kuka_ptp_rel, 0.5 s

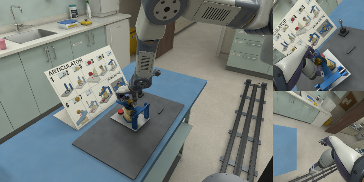R joints 106 15 -74 86 -111 99 -114, 582 2 538, 0 0 -100, 100 0 0, 96, tips 15 -12 123, 21 106 124, 4 106 125, -13 107 122, -28 104 102. L joints -13 105 -48 109 -15 -22 132, 351 555 104, 1 0 -100, -94 -34 -1, 19, tips 16 -23 106, 17 -71 108, 6 -43 74, -10 -40 66, -21 -39 60. Torso joints 876. Base. Camera -317 792 630, 78 -32 -54, -38 -92 0

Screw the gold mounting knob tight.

R: PTP_REL {A1 0.05, A2 -0.13, A3 -0.01, A4 -0.06, A5 -0.01, A6 0.05, A7 0.05}
L: PTP_REL {A1 -2.13, A2 -14.67, A3 20.63, A4 3.48, A5 43.25, A6 -44.17, A7 -4.23}
